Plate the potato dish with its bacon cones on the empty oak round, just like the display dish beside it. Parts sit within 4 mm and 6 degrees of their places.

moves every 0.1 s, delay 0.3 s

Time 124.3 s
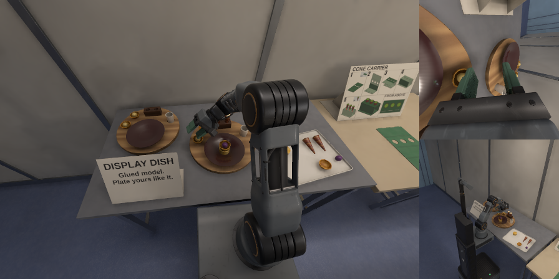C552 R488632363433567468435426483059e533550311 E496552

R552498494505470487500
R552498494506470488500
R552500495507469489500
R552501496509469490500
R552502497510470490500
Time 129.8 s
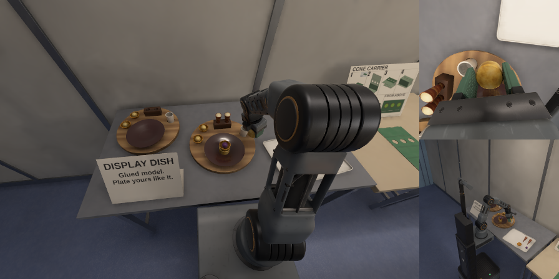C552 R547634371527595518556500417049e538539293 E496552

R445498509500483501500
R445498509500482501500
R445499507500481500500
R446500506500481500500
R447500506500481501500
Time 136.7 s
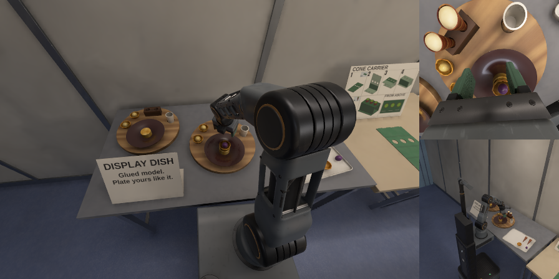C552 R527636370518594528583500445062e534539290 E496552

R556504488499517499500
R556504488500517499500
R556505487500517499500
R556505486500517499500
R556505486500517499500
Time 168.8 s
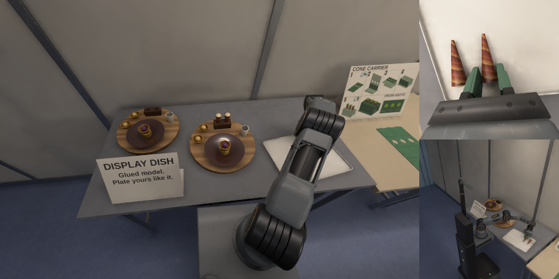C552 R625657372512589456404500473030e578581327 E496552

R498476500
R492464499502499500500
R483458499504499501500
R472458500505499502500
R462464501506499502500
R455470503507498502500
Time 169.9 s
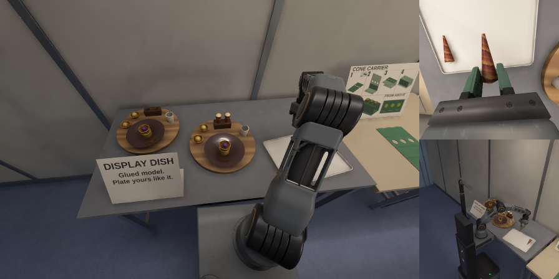C552 R598627373510595472405500469030e561554313 E496552

R447485507510498504500
R447487508510498504500
R446488508510497505500
R446489509511497505500
R446490510511497505500
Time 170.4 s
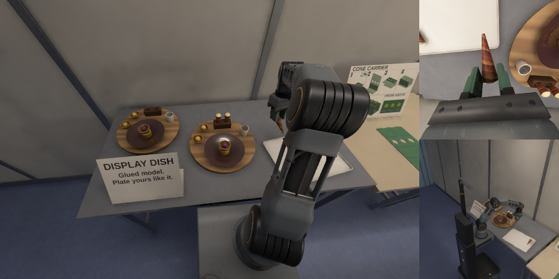C552 R570619376505599489407501464030e549545303 E496552

R446491510511497505500
R445492511511497505500
R445492511511497506500
R445493512511496506500
R445495513511496506500
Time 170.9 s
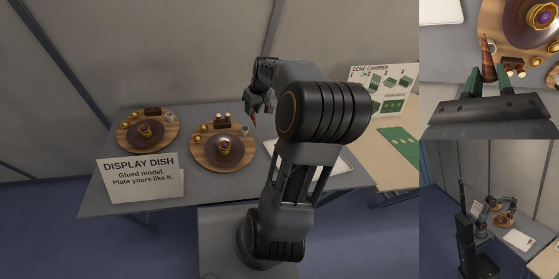C552 R540614381497600509409501459030e541540296 E496552

R445496513511497506500
R445496513511497506500
R445497514511497506500
R445498515511496506500
R445499515511496506500
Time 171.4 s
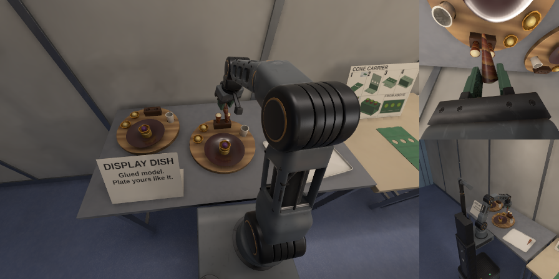C552 R511611387486595528411500454030e535540294 E496552

R446499515511497507500
R446501516510497507500
R446502516510497506500
R445503517510497506500
R446503517510497506500
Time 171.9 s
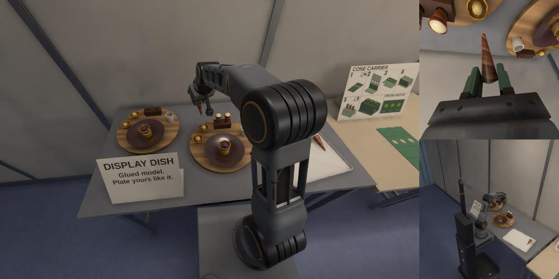C552 R482610395473586544414500448030e527543298 E496552

R446504517509497506500
R446505517509497506500
R447507518508497506500
R448508519508498506500
R448510519508498505500
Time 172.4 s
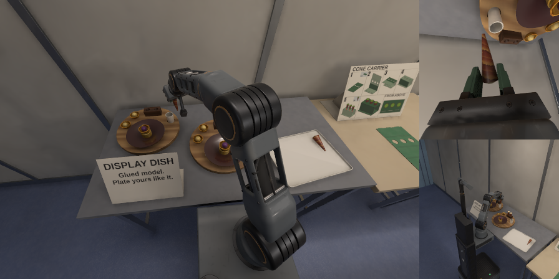C552 R453612403462574556417500444030e515551307 E496552

R448511519507498504500
R451514519506498504500
R455517518506498504500
R467518515505499503500
R479517512503499503500
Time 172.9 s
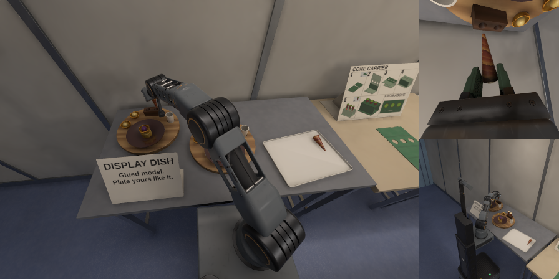C552 R426617413454563563419500441030e500569317 E496552

R491511507
hold
hold
hold
hold
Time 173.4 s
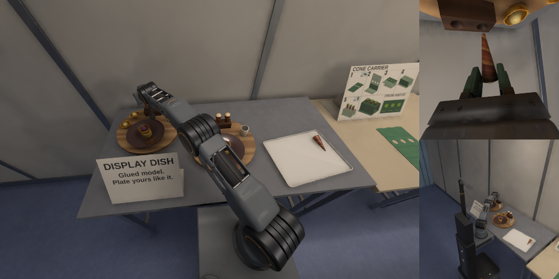C552 R415624418451559565420500440030e494583321 E496552

hold
R497506506
R494513510
R495523509500500499500
R498524504
R500521501501500500500
R500515500
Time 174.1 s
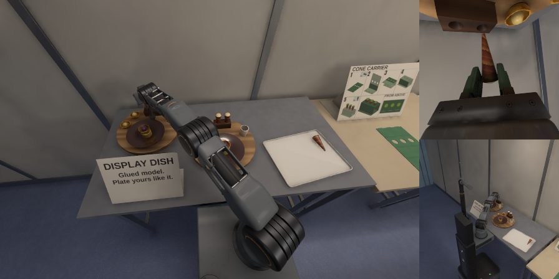C552 R414627420451559565420500440030e492592324 E496552

R500511500
R500508500
R501505500
R501502500
hold
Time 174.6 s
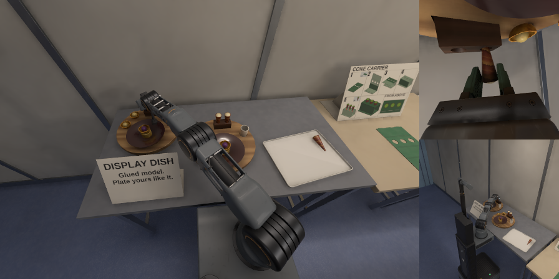C552 R413637421451558565420501440030e491596324 E496552

hold
R500500500500500500510
hold
hold
hold
hold
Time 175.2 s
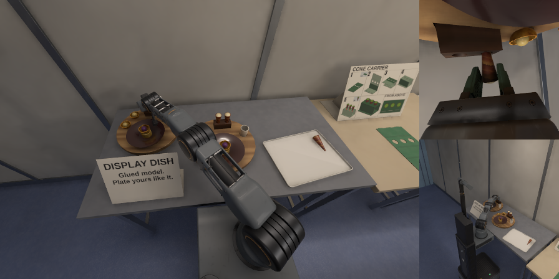C552 R413638421451558565420501440034e492595324 E496552

hold
hold
hold
hold
hold
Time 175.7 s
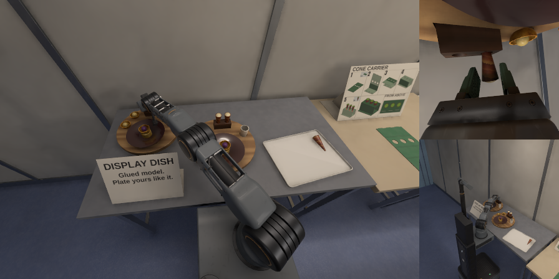C552 R413638421451558565420501440040e491595324 E496552

R503490496499500499500
R507478491498500499500
R512463485498500499500
R518459483498501499509
R531464484494505499500
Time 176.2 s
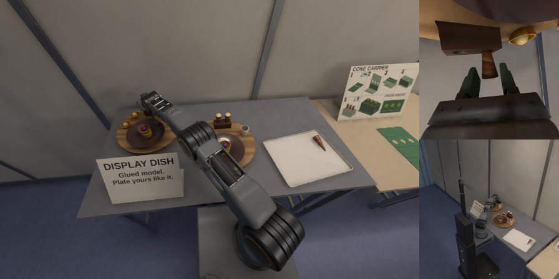C552 R415633419452559564420501439040e493589323 E496552

R545476487490509499500
R554487490488513499500
R557493490487515499500
R558497491487516500500
R559498491487517501500
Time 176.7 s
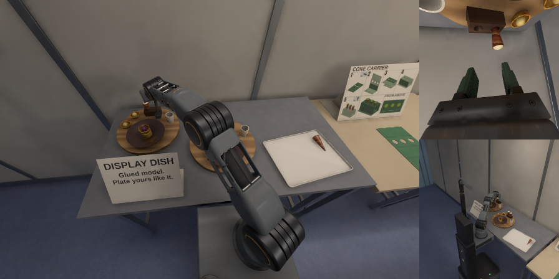C552 R433618411460568562414495450049e503565315 E496552

R559500491487519501500
R559501491487520501500
R559502492487522501500
R559503492487523501500
R559503492488524502500
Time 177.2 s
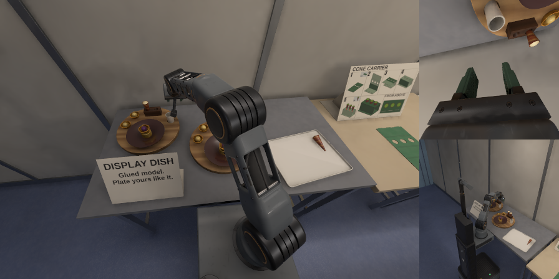C552 R464617406477581555403485482049e516552309 E496552

R559504491488526502500
R559504491489527502500
R559505491489528501500
R559505492489529501500
R559506492490530501500
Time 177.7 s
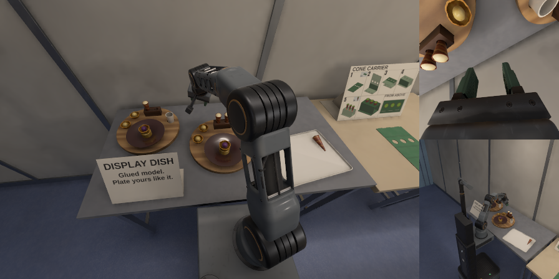C552 R495618402496591542406482529049e526547305 E496552

R559506491491531501500
R559506490491531500500
R558507491491531500500
R557508491491532500500
R557508491492533499500
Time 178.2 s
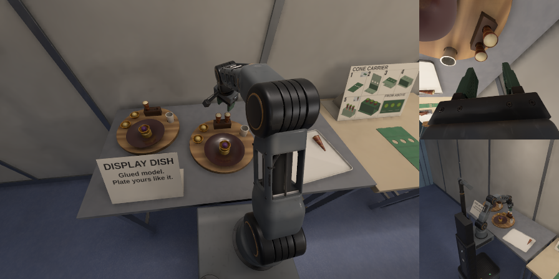C552 R526621397511597523436489576049e534546306 E496552

R557508491493532498500
R557508491493532498500
R557509490493532498500
R556510491494531497500
R555510491495530497500
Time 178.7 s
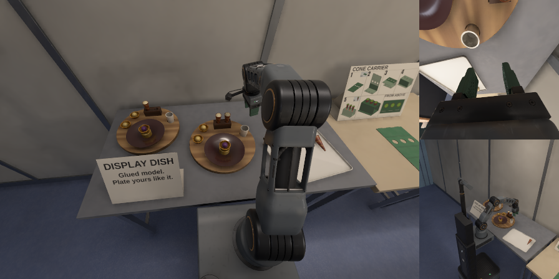C552 R557625392519598500490502599049e543550312 E496552

R555510491495530497500
R555510491495530496500
R554511491496528496500
R554512491497527496500
R554513491498526495500
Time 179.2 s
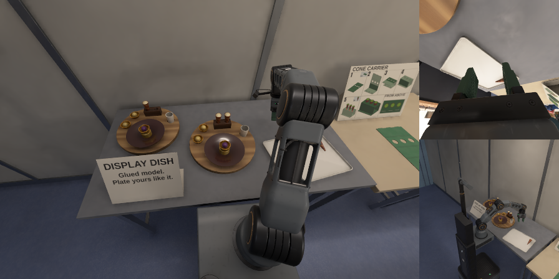C552 R586630387518596479546511588049e556558320 E496552

R554514492498525495500
R553514492499524495500
R553515492501523495500
R552517493502521494500
R549519493502519494500
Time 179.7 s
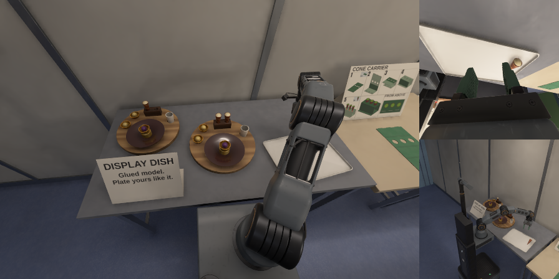C552 R615637382512594467582509556049e572573325 E496552

R537519494502514496500
R525517495501509497500
R512510498501504498500
R504503500500501499500
R500499500
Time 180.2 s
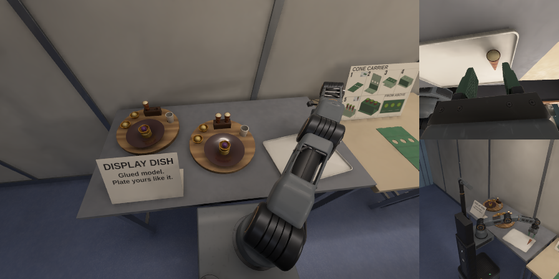C552 R637647379509594467596501528049e584592327 E496552

R499500500500500500500
hold
hold
R501506497
R501513495
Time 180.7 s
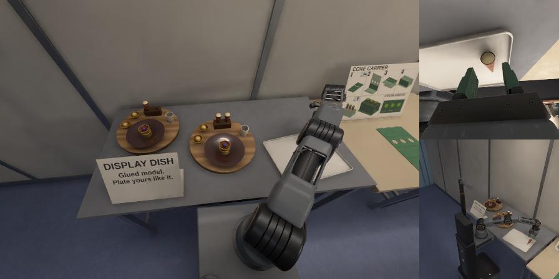C552 R638648379509594467596500527049e585593327 E496552

R501517494
R501517495
R501515496
R501512497
R501507498
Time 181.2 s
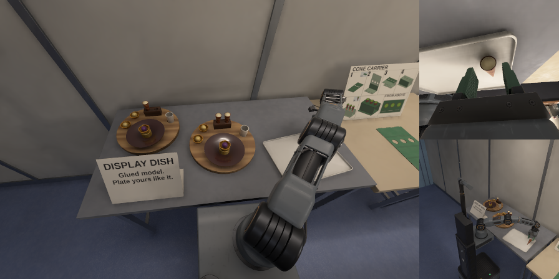C552 R639654377509594467596500527049e585591326 E496552

R500502499
hold
hold
hold
R500500500500500500483
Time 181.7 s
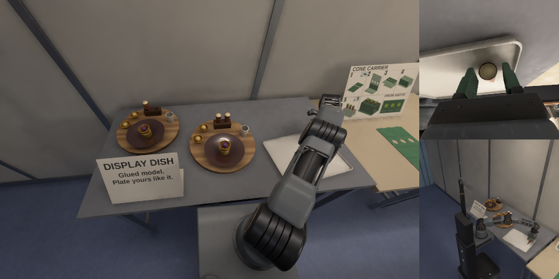C552 R639657376509594467596500527049e586591326 E496552

hold
hold
hold
hold
hold
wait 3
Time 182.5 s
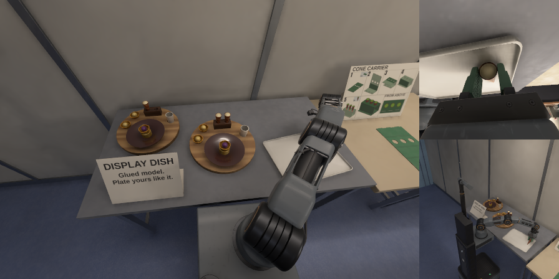C552 R639657376509594467596500527032e586591326 E496552

hold
R500500500500500500497
R500500500500500500497
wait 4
R500488500
R499476502
R492464508502499500500
R483460516504497501500
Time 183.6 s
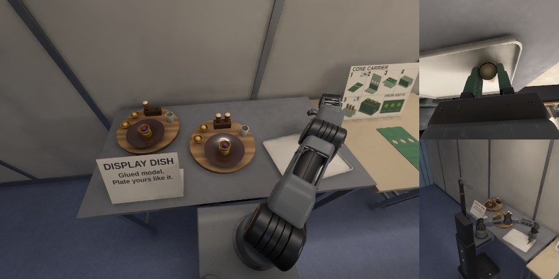C552 R639657376509594467596500527031e585591326 E496552

R472462521506496502500
R463469525507496502500
R458475526507495503500
R455479526508494503500
R453481525509494503500
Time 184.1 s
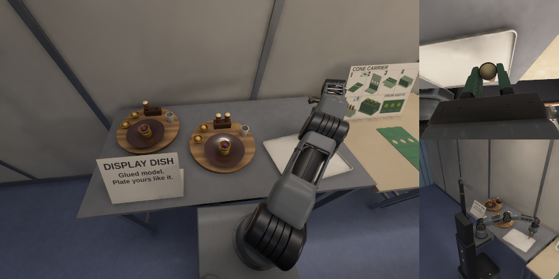C552 R630638383509596474595500531031e579580325 E496552

R451483524509494504500
R450485524509494505500
R450487523510494505500
R449488522510493505500
R448489521510493506500
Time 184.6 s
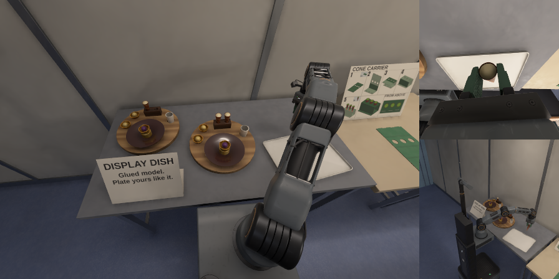C552 R605628396505599490591500541031e567569325 E496552

R447490521510492506500
R447490520511492506500
R446491518511492507500
R446492517511492508500
R445493516510492508500
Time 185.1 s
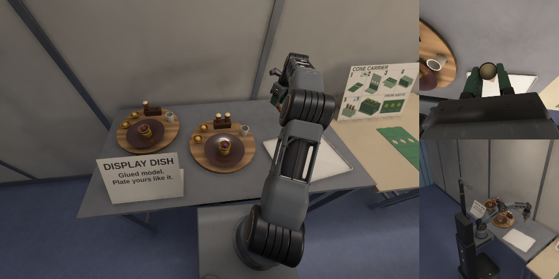C552 R577622408495600508585499553031e556562323 E496552

R445494515510492508500
R445495514510492509500
R444495512510492509500
R444495511510492509500
R443496510509492509500
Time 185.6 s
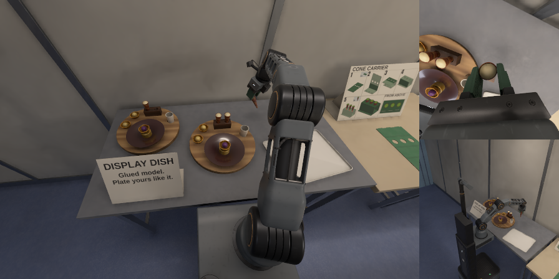C552 R548618416479594525576499565031e547558321 E496552

R443497509509492510500
R443498508509492510500
R443498506508492510500
R443499505507492510500
R443500504507492510500
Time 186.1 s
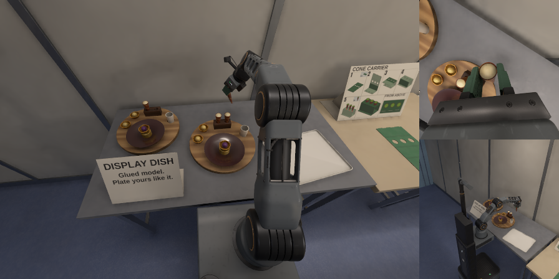C552 R517616422459584536566499575031e538558321 E496552

R443500502507493510500
R443501500506493509500
R443501500506493509500
R444503499506494509500
R444504498505494509500
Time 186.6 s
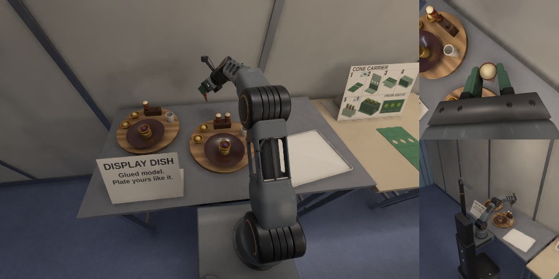C552 R486616424440570539555500584031e529561324 E496552

R444505496504494508500
R444506495504495508500
R446508493504495507500
R449510492503496506500
R461513492502497505500
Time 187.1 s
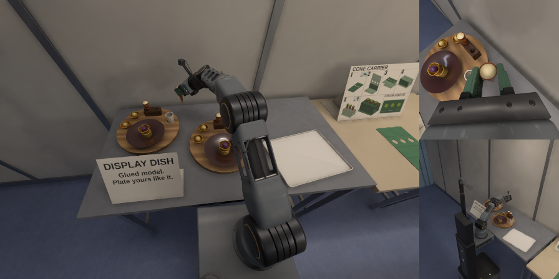C552 R456618422426557537545500589031e518569327 E496552

R474513492502498504500
R488507495
R497503498
hold
hold
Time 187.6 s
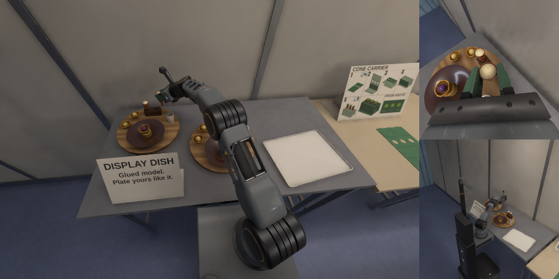C552 R435623418420548535540499592031e510575328 E496552

hold
R493501503
R485504506
R478510509
R477516510
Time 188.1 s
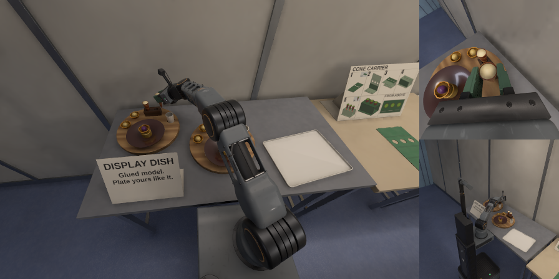C552 R434624418420548535540499592031e510577328 E496552

R485522507
R493524503
R499519501500500500500
R500513500
R500510500
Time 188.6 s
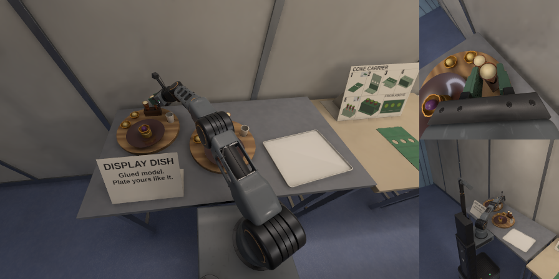C552 R425633422420548535540499592031e505591332 E496552

R500509500
hold
hold
hold
R501500500500500500510
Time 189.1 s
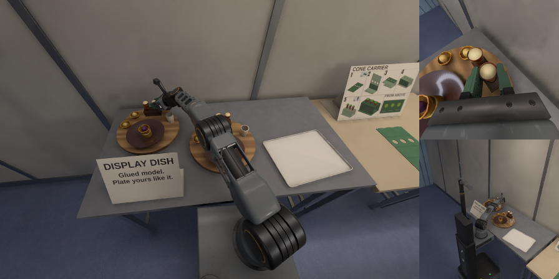C552 R425638422420548535539499592031e504594332 E496552

hold
R500500500
hold
hold
hold
hold
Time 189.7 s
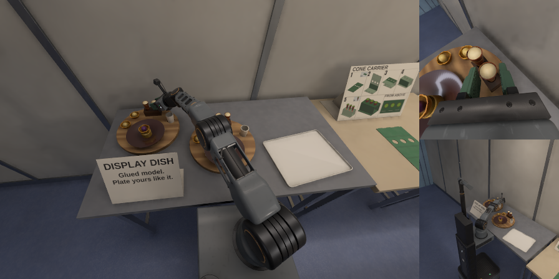C552 R425638422420548535539499592041e504594333 E496552

hold
hold
R505491498
R510482496
R516469493
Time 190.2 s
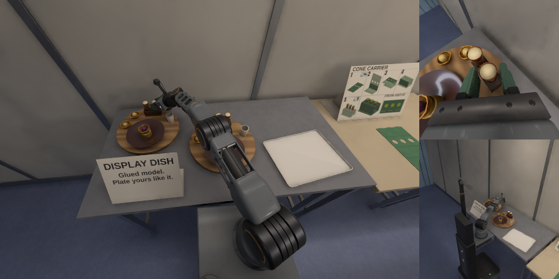C552 R425638422420548535539499592041e504594333 E496552

R520463491500499500540
R521457488498499497540
R520457484497500494540
R516462475496500490540
R514469466494499487540
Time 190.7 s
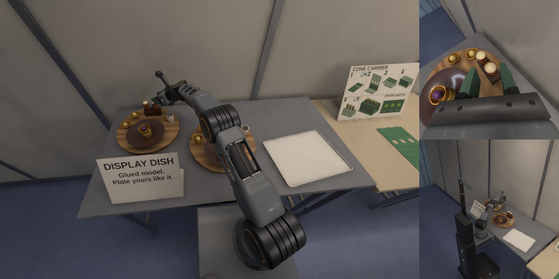C552 R433622418420550534539500592041e510576328 E496552

R512478458493499486540
R511487453494499485536
R510495450494499486500
R509500452494499488500
R508502462496500491500
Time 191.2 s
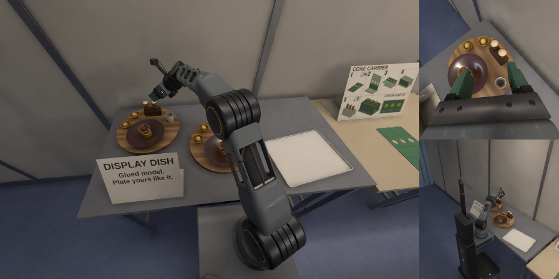C552 R441608399433568528538500592076e514556313 E496552

R507501473498500494500
R504501485
hold
hold
hold
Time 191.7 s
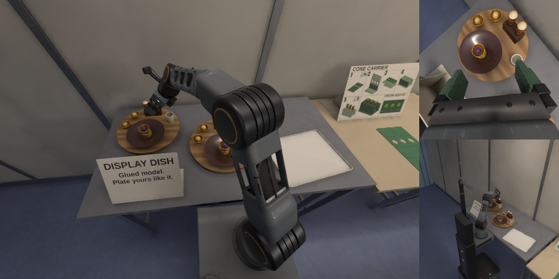C552 R445608382443578524538500593094e518547301 E496552

hold
hold
hold
hold
hold
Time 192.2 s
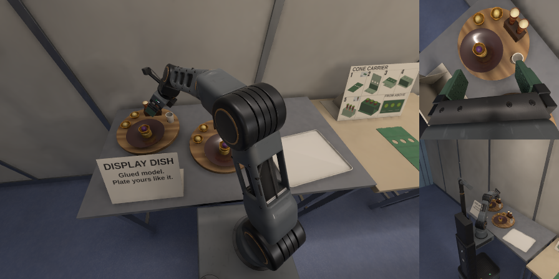C552 R445608382443579524538500593094e517547301 E496552

hold
hold
hold
hold
